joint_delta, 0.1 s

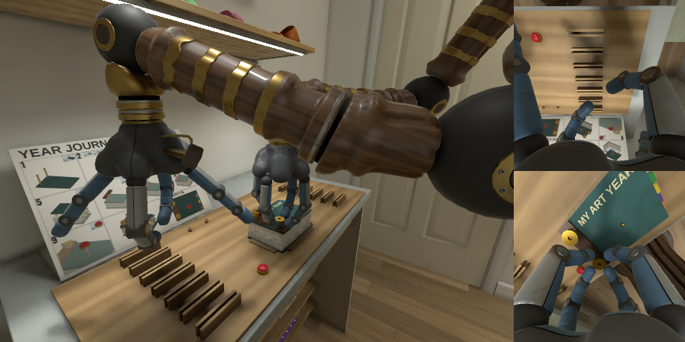R joints 21 28 -80 92 27 -97 -121, 517 74 894, 0 -1 -100, -100 -4 0, 30, tips 0 -25 179, 25 0 179, 0 25 179, -25 0 178. L joints -18 11 33 103 -7 -112 -62, 586 334 956, -1 0 -100, -71 71 1, 38, tips 0 29 163, 146 0 158, 0 -29 163, -146 0 157. Torso joints 578. Base. Camera 249 504 1168, 59 -75 -30, -79 -61 -1

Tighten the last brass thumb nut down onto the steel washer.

R505505494500512505468499t500500500i500500500m500500500r500500500 L500500500501500500500499t500500500i500500500m500500500r500500500 B500500500
